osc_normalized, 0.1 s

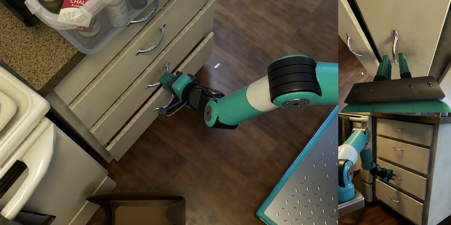R 789 185 74, 87 -1 -50, 50 -1 87, 21. Camera 457 502 1171, 23 -21 -95, -76 -65 -4

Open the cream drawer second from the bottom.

[0.029, 0.001, -0.016, 0.000, 0.000, 0.000, 0.55]
